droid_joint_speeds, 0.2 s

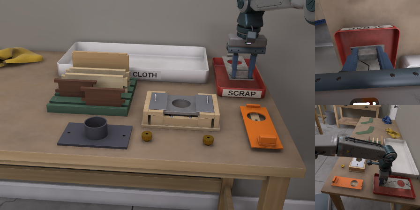R joints 21 54 23 55 -19 73 17, 719 -135 69, 1 -1 -100, 33 94 0, 39. Torso joints 434. Camera -186 422 496, 84 -26 -47, -29 -96 2

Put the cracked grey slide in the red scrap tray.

[0.00, 0.02, -0.01, 0.07, 0.00, -0.09, 0.01, 0.73, 0.000]
